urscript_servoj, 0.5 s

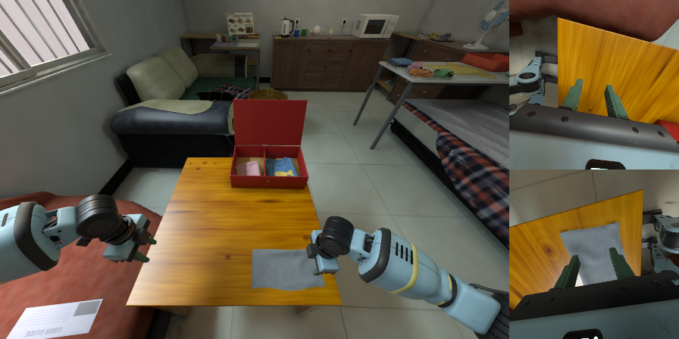R joints 61 42 -60 110 46 -88 -33, 405 -202 604, 0 3 -100, -100 1 0, 55. L joints 88 69 -80 118 71 -73 -40, 410 326 692, 0 -8 -100, 100 -1 0, 41. Torso joints 331. Base. Head 0 45. Camera 220 0 1234, 71 0 -71, 0 -100 0
servoj([1.0727, 0.7245, -1.0470, 1.9229, 0.8096, -1.5349, -0.5725]) # right
rq_move(128) # right
servoj([1.5300, 1.2042, -1.3979, 2.0606, 1.2404, -1.2691, -0.7053]) # left
rq_move(161) # left
set_torso([0.331])
set_base([0.000, 0.000, 0.0000])
set_head([0.0012, 0.7869])

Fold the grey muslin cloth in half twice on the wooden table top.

servoj([1.0575, 0.6544, -1.0807, 1.8379, 0.7541, -1.4937, -0.5735]) # right
set_base([0.000, 0.000, 0.0001])
set_head([0.0034, 0.7869])
